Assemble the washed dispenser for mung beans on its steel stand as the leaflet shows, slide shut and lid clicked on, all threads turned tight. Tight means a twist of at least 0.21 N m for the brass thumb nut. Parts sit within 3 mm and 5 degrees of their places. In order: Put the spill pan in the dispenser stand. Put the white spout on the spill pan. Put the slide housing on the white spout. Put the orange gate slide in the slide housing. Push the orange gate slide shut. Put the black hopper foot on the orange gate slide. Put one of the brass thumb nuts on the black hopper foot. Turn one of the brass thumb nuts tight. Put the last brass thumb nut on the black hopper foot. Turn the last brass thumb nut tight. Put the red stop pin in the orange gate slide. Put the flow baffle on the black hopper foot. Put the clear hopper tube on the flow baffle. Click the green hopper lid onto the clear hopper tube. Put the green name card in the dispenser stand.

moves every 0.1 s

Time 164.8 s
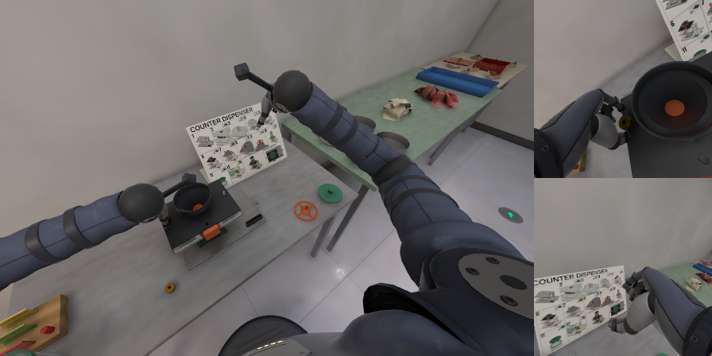C547 R494571380464587535522471593043t515507624i515587625m506544574r490540566l478539559e573580326 L422622318499600499573500431017t511475625i519431626m506455570r490458562l478460556e376575253 E479547

Lt506491498i497509498
Lt502484497i501517497
Lt501482496i502518496
Lt497484496i503517495
Lt496484496i503517495
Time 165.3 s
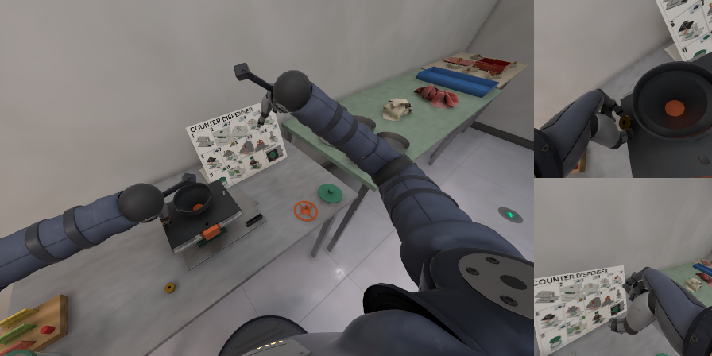C547 R494571380464587535522471593043t515507624i515587625m506544574r490540566l478539559e573580326 L422622318499600499573500431012t516472624i515435626m507455570r490458562l478460556e376575253 E479547

Lt496483495i504518494
Lt497482495i504518494
Lt498481495i505518494
Lt499480496i504519494
Lt501480497
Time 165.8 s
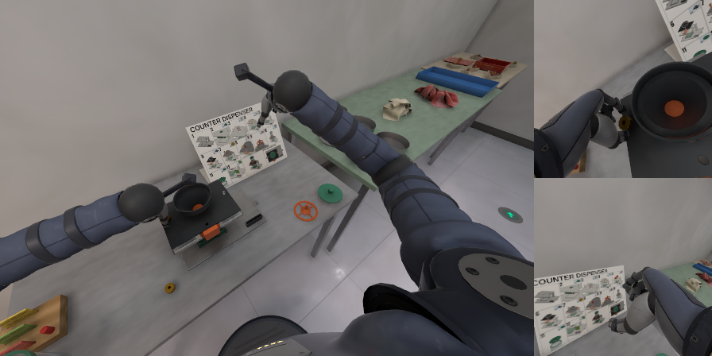C547 R494571380464587535522471593043t515507624i515587625m506544574r490540566l478539559e573580326 L422622318499600499573500431008t507469624i524437626m506455570r490458562l478460556e376575253 E479547

Lt503480497i499519494
hold
Lt496500500i503502500
Lt495503500i504498500
Lt497505500i502497500
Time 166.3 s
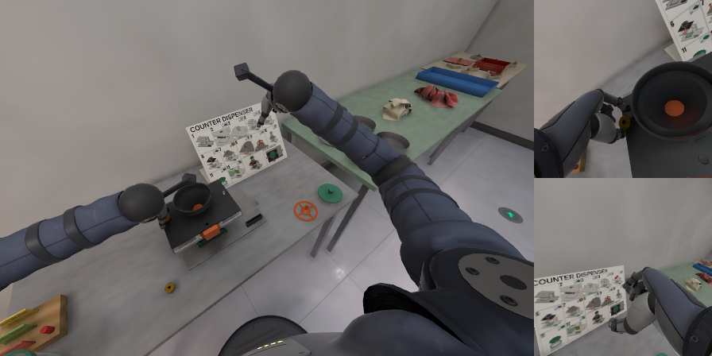C547 R494571380464587535522471593043t515507624i515587625m506544574r490540566l478539559e573580326 L422622318499600499573500431004t500467624i531440626m506455570r490458562l478460556e376575253 E479547

Lt503507500i496494500
Lt512508500i489492500
Lt516507500i484493500
Lt514503500i488498500
Lt508495499i494506499
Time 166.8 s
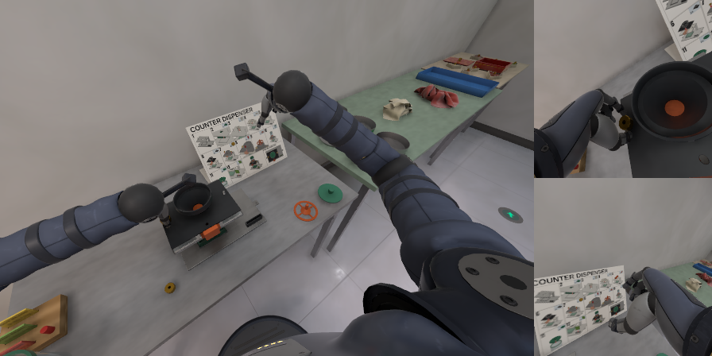C547 R494571380464587535522471593043t515507624i515587625m506544574r490540566l478539559e573580326 L422622318499600499573500431018t514476624i517431626m506455570r490458562l478460556e376575253 E479547

Lt503486497i500515497
Lt501482496i502518496
Lt497484496i503518495
hold
Lt496484496i504518495
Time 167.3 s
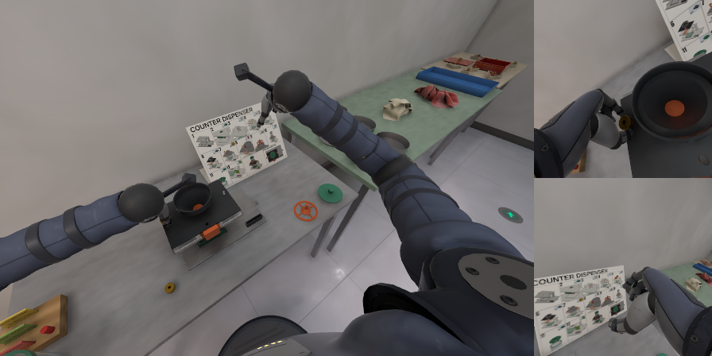C547 R494571380464587535522471593043t515507624i515587625m506544574r490540566l478539559e573580326 L422622318499600499573500431012t515472624i515435626m507455570r490458562l478460556e376575253 E479547

Lt497483495i504518494
Lt497481496i504518494
Lt499480496i503519494
Lt500480496i502519494
Lt502480496i500519494
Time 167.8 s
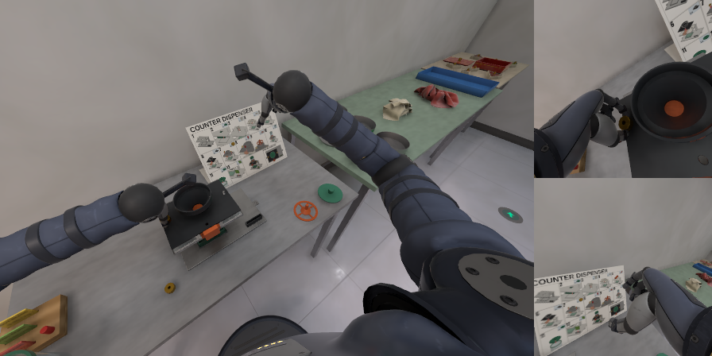C547 R494571380464587535522471593043t515507624i515587625m506544574r490540566l478539559e573580326 L422622318499600499573500431007t505469624i525437626m506455570r490458562l478460556e376575253 E479547

Li498519494
Lt496498500i503503500
Lt495502500i504500500
Li503498500
Lt501505500i499495499
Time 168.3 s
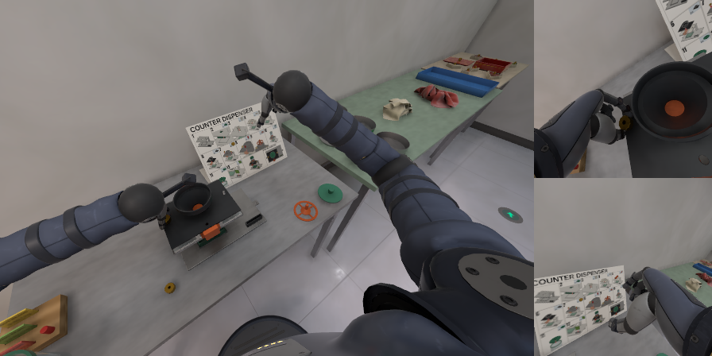C547 R494571380464587535522471593043t515507624i515587625m506544574r490540566l478539559e573580326 L422622318499600499573500431004t499467624i531440626m506455570r490458562l478460556e376575253 E479547

Lt509508500i492492499
Lt516509500i486492500
Lt516506500i486495500
Lt510499499i491502500
L500500500t504489498i497511498
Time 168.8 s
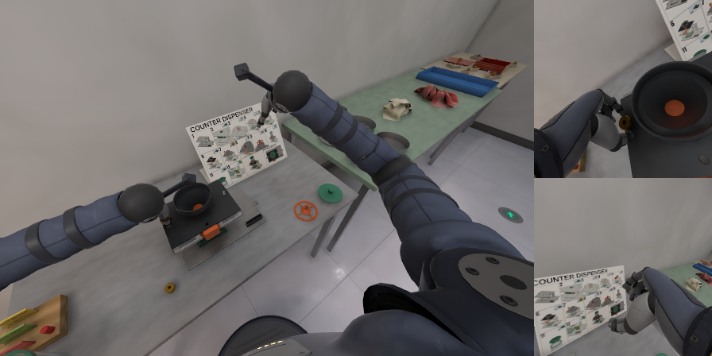C547 R494571380464587535522471593043t515507624i515587625m506544574r490540566l478539559e573580326 L422622318499600499573500431017t516476624i516431625m506455570r490458562l478460556e376575253 E479547

Lt501482497i501518497
Lt497484497i503518496
Lt497484496
Lt497484495i504518494
Lt497483495i504518494
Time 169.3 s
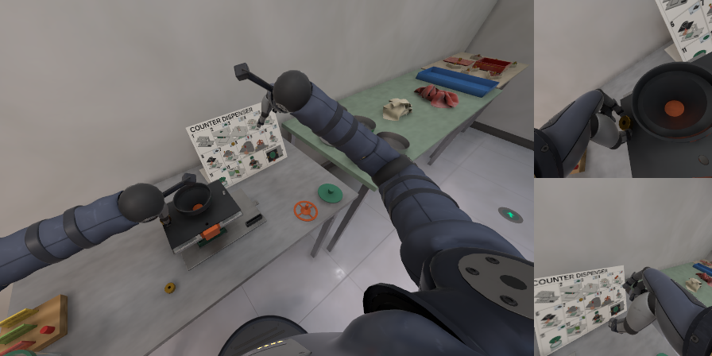C547 R494571380464587535522471593043t515507624i515587625m506544574r490540566l478539559e573580326 L422622318499600499573500431011t513472624i516435626m507455570r490458562l478460556e376575253 E479547

Lt498482496i504518494
Lt498481496i503518494
Lt500480496i503519494
Lt501480496
Li499519494
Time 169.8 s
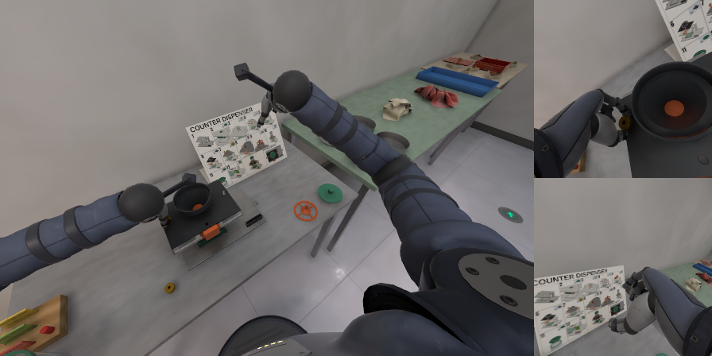C547 R494571380464587535522471593043t515507624i515587625m506544574r490540566l478539559e573580326 L422622318499600499573500431005t504467624i527439626m506455570r490458562l478460556e376575253 E479547

Lt497498500i502503500
Lt496501500i503500500
Lt496502501i504499500
Lt499504500i501497499
Lt506507500i495494500
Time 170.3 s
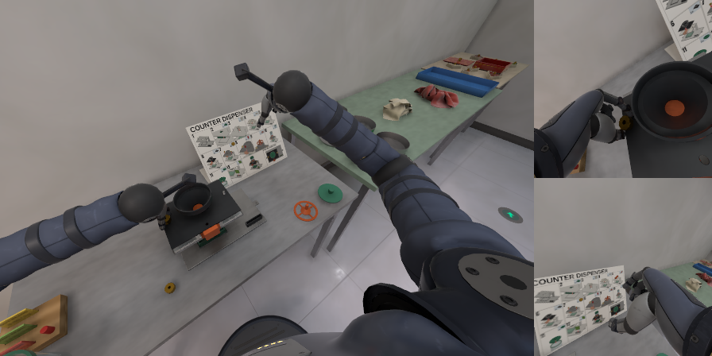C547 R494571380464587535522471593043t515507624i515587625m506544574r490540566l478539559e574580326 L422622318499600499573500431006t498468625i532439626m506455570r490458562l478460556e376575253 E479547

Lt513508500i487492500
Lt516507500i484494500
Lt512502500i489499500
Lt507493499i496507499
L500500500t502485497i501515497
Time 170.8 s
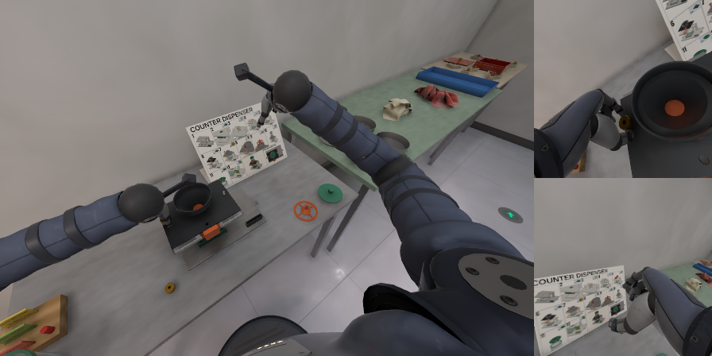C547 R494571380464587535522471593043t515507624i515587625m506544574r490540566l478539559e574580326 L422622318499600499573500431015t516474624i515433626m506455570r490458562l478460556e376575253 E479547

Lt501482496i502518496
Lt497484495i503518495
hold
Lt496483495i504518494
Lt497482496i504518494
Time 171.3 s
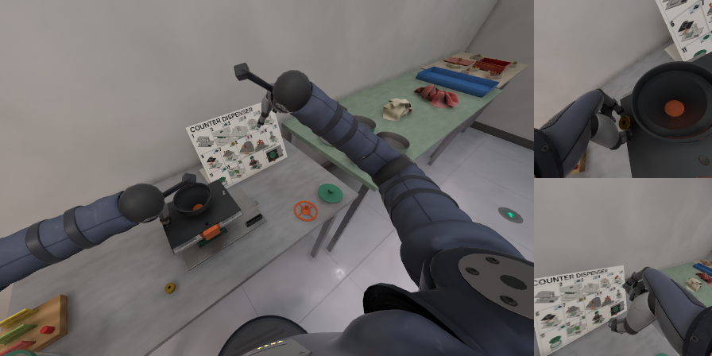C547 R494571380464587535522471593043t515507624i515587625m506544574r490540566l478539559e573580326 L422622318499600499573500431012t513472624i517435626m507455570r490458562l478460556e376575253 E479547

Lt498481496i504518494
Lt499480496i502519494
Lt501480496i501519494
Lt503480497
Li497518495
